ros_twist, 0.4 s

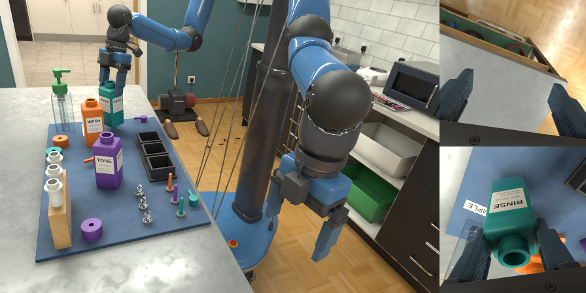R 548 -79 160, 22 13 -97, -48 88 0, 55. L 491 680 187, 0 0 -100, 0 100 0, 94. Base. Camera 830 881 532, -54 -68 -50, -82 57 12

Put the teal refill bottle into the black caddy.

right_twist: {linear: {x: -0.048, y: 0.222, z: 0.107}, angular: {x: 0.00, y: -0.01, z: 0.83}}
right_gripper: {position: 0.049}
left_twist: {linear: {x: 0.000, y: 0.000, z: 0.000}, angular: {x: 0.00, y: 0.00, z: 0.00}}
left_gripper: {position: 0.094}
cmd_vel: {linear: {x: 0.000, y: 0.000}, angular: {z: 0.000}}
